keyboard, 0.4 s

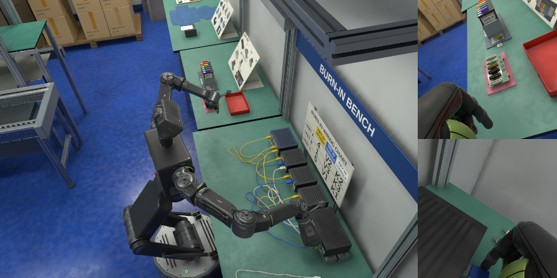R 373 1417 701, 20 98 3, 26 -3 -97, 7, tips 16 29 124, 16 59 125, 7 45 63, -10 43 56, -22 42 51. L -60 1327 1597, 16 99 7, 37 0 -93, 9, tips 15 -30 124, 15 -64 125, 6 -43 74, -10 -41 66, -21 -39 60. Base. Camera 1498, -6 70 71, 100 8 0

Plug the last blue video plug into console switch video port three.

R> d2 r1 x7 thumb 0 7 -3 index 2 -7 -3 L> x1
